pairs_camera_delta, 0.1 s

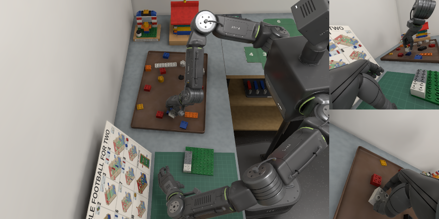R 39 13 1285, 4 61 79, -80 -45 39, 15, tips 13 19 104, 12 57 105, 5 37 54, -8 33 49, -17 33 44. L 39 274 1084, 24 5 97, 68 71 -21, 81, tips 13 10 103, 18 -89 104, 3 -90 105, -11 -90 102, -24 -88 86. Base. Camera 1093, -5 -61 -79

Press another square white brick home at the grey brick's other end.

R: position x=+24 y=+50 z=-32 rotation rx=-0.6 ry=-6.6 rz=-9.4 grip=-15 thumb thumb_x=+2 thumb_y=+30 thumb_z=-12 index index_x=+6 index_y=-30 index_z=-13 middle middle_x=+0 middle_y=+1 middle_z=-2 ring ring_x=-1 ring_y=+1 ring_z=-1 little little_x=+0 little_y=+1 little_z=-1 | L: position x=+0 y=+0 z=+0 thumb thumb_x=+0 thumb_y=+0 thumb_z=+0 index index_x=+0 index_y=+0 index_z=+0 | base forward=+0 left=+0 turn_left=+0.0
